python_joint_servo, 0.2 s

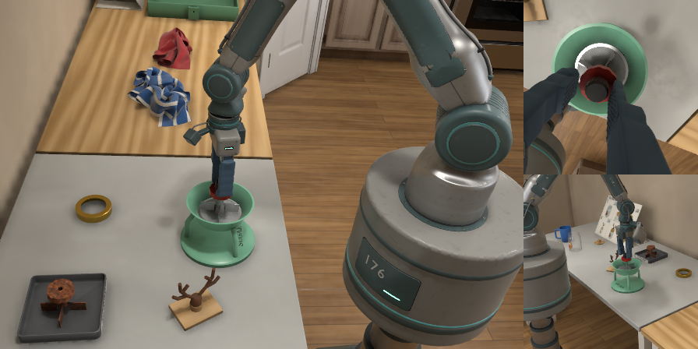R joints 56 35 120 -1 24 149, 285 -384 174, 0 0 -100, -42 -91 0, 40. Torso joints 274. Base. Camera 870 352 920, -55 -57 -61, -77 63 10
arm.servo_j([0.983, 0.616, 2.100, -0.012, 0.421, 2.601])
arm.gripper.move(0.040)
torso.move(0.274)
base.move(0.000, 0.000, 0.000)

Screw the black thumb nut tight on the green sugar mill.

arm.servo_j([0.970, 0.626, 2.079, -0.010, 0.431, 2.091])
